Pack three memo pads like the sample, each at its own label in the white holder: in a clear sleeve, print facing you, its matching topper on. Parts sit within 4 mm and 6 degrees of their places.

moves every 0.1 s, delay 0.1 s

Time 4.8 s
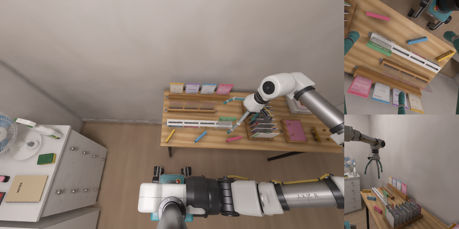C565 R580681332486599503401486504175t500404700i583548700m417548700e626600249

R467492507508505528500e519532482
R465487512509507531500e520537482
R463481515509508534500e521541482
R463475519510510537500e521546484
R465470524510511540500e521550486
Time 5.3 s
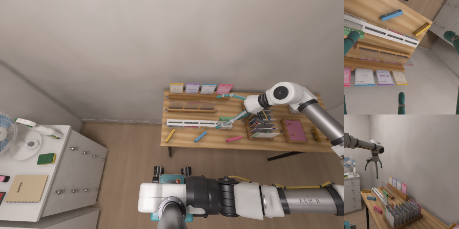C565 R563676337447583517417445508175t500404700i583548700m417548700e635614241

R469465529510513541500e520554489
R474462534508515542500e518556495
R480461539506517543500e516559500
R484464543503518543500e514560505
R489471547499519542500e511563513
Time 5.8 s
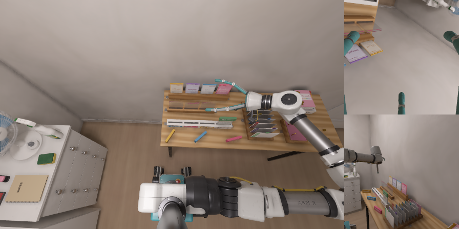C565 R550659351416539538463408512175t500404700i583548700m417548700e641636239

R490481550494519540500e508560520
R488495552489519538500e504555527
R481510553483517534500e500551534
R471528550477515529500e496546541
R457544545472511523500e492540548
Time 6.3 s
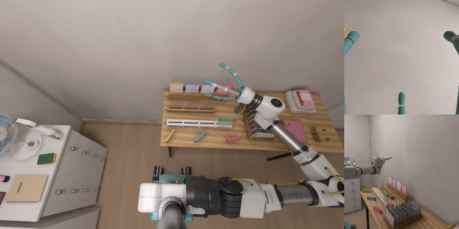C565 R545652373418500557520406527175t500404700i583548700m417548700e642659251

R446555538469508515500e489531552
R452551533473507506500e489518547
R471536530481508496500e491507536
R490521524488507488500e493498525
R497515515491504483500e496494517
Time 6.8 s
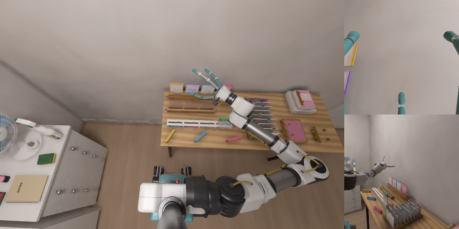C565 R530671389425509566537424553175t500404700i583548700m417548700e639668269

R496514505492499478500e496492516
R497517497494495474500e496490515
R500519492493491471500e495488517
R505525488487491472500
R509530488479496476500
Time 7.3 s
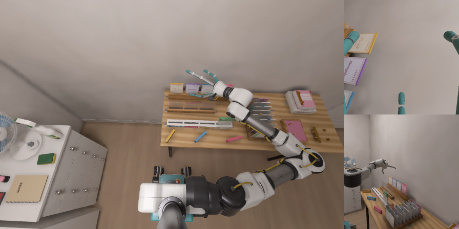C565 R531680390431539561510421561175t500404700i583548700m417548700e637664276

R512534487472502480500
R516533486469506481500
R519528483470508482500e488486527
R521522480472509481500e489484524
R523516478474509481500e490483521
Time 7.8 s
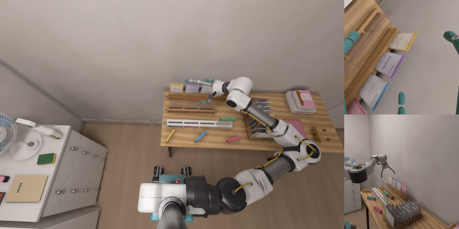C565 R538695384448575541494449586175t500404700i583548700m417548700e632660286

R524511477476509481500
R524505477479508482500
R524501477481508482500
R523496478483507483500
R522494479485506484500
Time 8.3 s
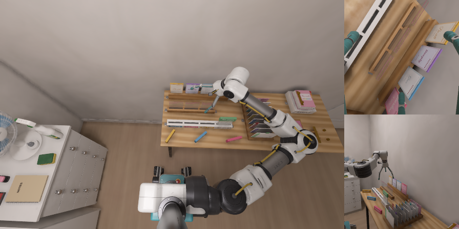C565 R550701374473594520496478598175t500404700i583548700m417548700e628654294

R520492481487506485500
R518491483489505487500
R516490485491505488500
R513490488493504490500
R510491490494503492500
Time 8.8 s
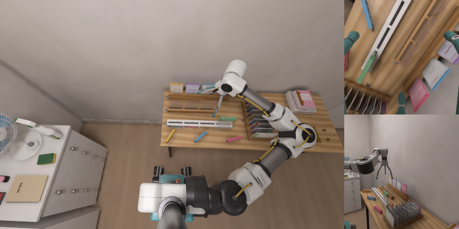C565 R560698366493600505501495600175t500404700i583548700m417548700e625650298

R507493492495502494500
R505495494497501496500
hold
R500498498
hold
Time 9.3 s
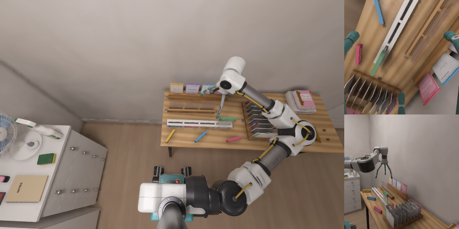C565 R563696363499600500503500600175t500404700i583548700m417548700e624648299

hold
hold
hold
R498497498
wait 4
R498505503t500504500i496498500m504498500
R499511508t500510500i491495500m509495500
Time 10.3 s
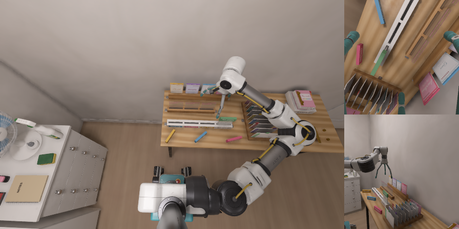C565 R563696363500600500503500600175t500404700i583548700m417548700e624648299

R499518513t500512500i490494500m510494500
R499522517499500499500t500511500i491494500m510494500
R499526519t500511500i490494500m510494500
R500530522499500499500t500511500i490495500m509495500e491510512
R500532523498500500500t500511500i490495500m510495500e492511510
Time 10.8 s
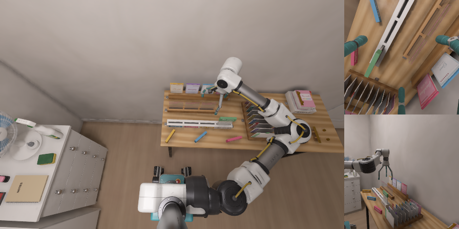C565 R563704369500600499503501600139t500423700i566538700m434538700e621652303

R500532524t500511500i490495500m510494500
R500532523498500500500t500511500i490494500m510494500
R500532522t500511500i490494500m510494500
R500529519499500500500t500511500i490494500m510494500
R500526516t500511500i490494500m510494500
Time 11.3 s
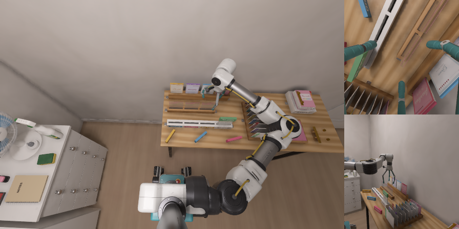C565 R563718379500600496503504600102t500442700i550529700m450529700e616656308

R499522512500500500500t500512500i490494500m510494500
R500519509t500512500i490494500m510494500
R499515506t500512500i490494500m510494500
R499512504t500512500i489494500m511494500
R499508501t500512500i489494500m511494500
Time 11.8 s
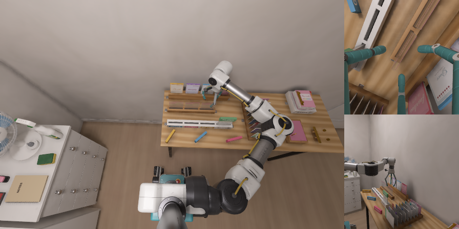C565 R563726383500600495503505600064t500462700i534519700m466519700e614660310

R499504500t500513500i489494500m511494500
Rt500511500i490494500m510494500
Rt500511497i487492496m513492496
Rt500502500i498499500m502499500
Ri501500501m499500501
